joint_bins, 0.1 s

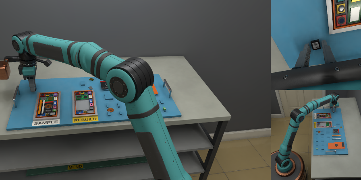R joints -46 26 74 0 80 -50, 658 611 28, 0 0 -100, -100 -10 0, 29. Camera -384 334 710, 82 -17 -55, -15 -99 8

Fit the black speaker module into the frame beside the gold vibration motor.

128 128 127 128 129 128 45
